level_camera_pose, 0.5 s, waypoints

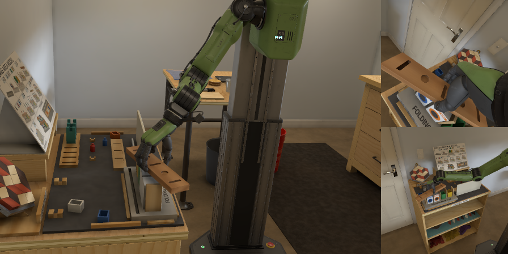R -63 546 1146, 0 100 0, -84 0 -54, 54, tips 17 12 125, 22 81 126, 5 81 126, -10 40 66. Base. Camera 701, 3 34 94, 100 -8 0
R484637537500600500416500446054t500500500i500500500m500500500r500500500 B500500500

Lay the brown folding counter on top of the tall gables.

R480633547499600500407499464039t500513499i500494500m500494499
